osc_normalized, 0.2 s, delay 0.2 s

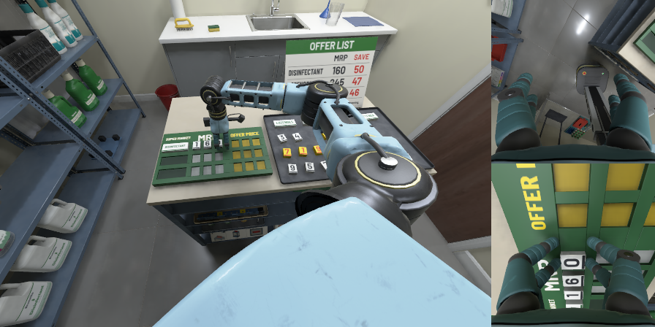R 521 -271 37, 0 0 -100, -83 56 0, 39, tips 19 -28 131, 19 28 131, -19 27 131, -19 -27 131. L 472 272 277, 0 0 -100, 0 -100 0, 112, tips 19 66 131, 19 -66 131, -19 -66 131, -19 66 131. Base. Head -40 54. Camera 110 -47 529, 44 -37 -81, -64 -77 0

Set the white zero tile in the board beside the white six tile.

[0.002, 0.004, 0.008, 0.000, 0.000, 0.000, 0.16, 0.000, 0.000, 0.000, 0.000, 0.000, 0.000, 0.000, 0.006, 0.006, 0.000, -0.016, -0.001, 0.000, 0.000, 0.000, 0.000, 0.000, 0.000, -1.00, 0.000, 0.000, 0.000, 0.000, 0.000, 0.000, 0.000, 0.000, 0.000, 0.000, 0.000, 0.000, 0.000, 0.000, 0.000, 0.000, 0.000]
